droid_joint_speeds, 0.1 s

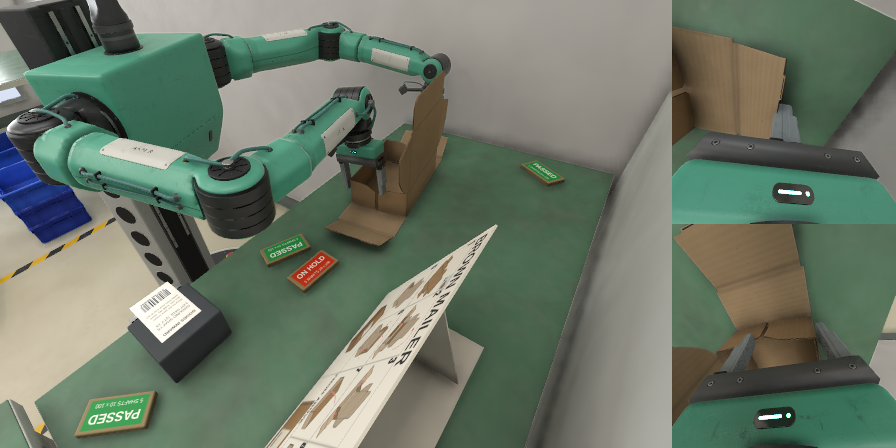R joints 87 10 -90 91 79 -91 9, 574 57 848, 13 -4 -99, -94 30 -14, 90. L joints 88 50 -96 69 94 -82 6, 696 434 809, -1 -5 -100, 22 97 -5, 0. Torso joints 516. Base. Camera 741 -627 1339, -26 71 -66, 95 29 -7

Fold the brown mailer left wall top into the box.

[0.00, 0.00, 0.00, 0.00, 0.00, 0.00, 0.00, 0.18, -0.09, 0.01, 0.28, -0.19, 0.57, -0.17, -0.23, 1.00, 0.000, 0.000, 0.000, 0.00]
